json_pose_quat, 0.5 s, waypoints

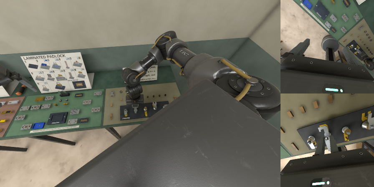R 384 -198 77, 1 1 -100, -53 -85 -1, 17. L 549 228 406, 0 0 -100, 0 -100 0, 110. Head -36 58. Camera 106 -41 745, 43 -31 -85, -58 -81 0
{"right": {"position": [0.384, -0.198, 0.077], "rotation": [0.004, -0.961, 0.276, -0.002], "gripper": 0.017}, "left": {"position": [0.549, 0.228, 0.406], "rotation": [0.000, 1.000, 0.000, -0.001], "gripper": 0.110}, "head": [-0.624, 1.007]}

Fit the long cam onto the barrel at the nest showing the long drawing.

{"right": {"position": [0.343, -0.255, 0.074], "rotation": [-0.001, -0.969, 0.247, 0.001], "gripper": 0.009}, "left": {"rotation": [0.000, 1.000, 0.001, -0.001]}, "head": [-0.622, 1.007]}
